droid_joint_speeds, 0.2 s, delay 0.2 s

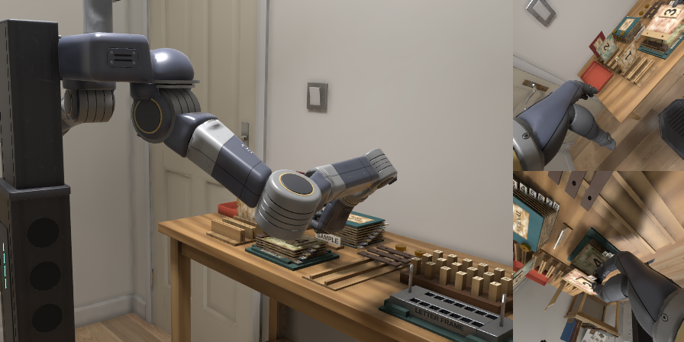R joints 65 64 -81 79 110 -87 96, 465 -193 113, -8 99 -10, 0 -10 -99, 0, tips 16 42 123, 24 54 125, 9 54 125, -9 35 65, -21 39 52. L joints 88 79 -45 131 98 -103 27, 307 275 259, -12 0 -99, -96 24 12, 96, tips 15 12 123, 21 -106 124, 4 -106 125, -13 -107 122, -28 -104 102. Torso joints 567. Base. Camera -396 -1170 443, 57 80 -18, 81 -58 2

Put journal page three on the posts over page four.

[0.01, -0.06, -0.03, -0.03, -0.05, 0.02, -0.06, 1.00, 0.000, 0.000, 0.000, 0.000, 0.000, 0.000, 0.000, 0.000, 0.000, 0.000, 0.000, 0.000, 0.000, 0.000, 0.000, 0.00, 0.00, 0.00, 0.00, 0.00, 0.00, 0.00, 0.00, 0.000, 0.000, 0.000, 0.000, 0.000, 0.000, 0.000, 0.000, 0.000, 0.000, 0.000, 0.000, 0.000, 0.000, 0.000, 0.000, 0.000, 0.000, 0.00]
